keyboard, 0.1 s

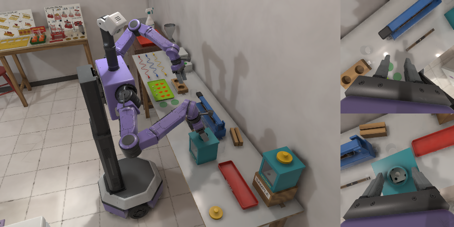R 149 943 994, 41 91 6, 14 0 -99, 76. L 52 881 1456, 29 94 -18, -51 -1 -86, 40. Base. Camera 1113, -2 62 78, 100 4 0

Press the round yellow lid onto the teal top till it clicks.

R> d2 r7 s20 e3 x3
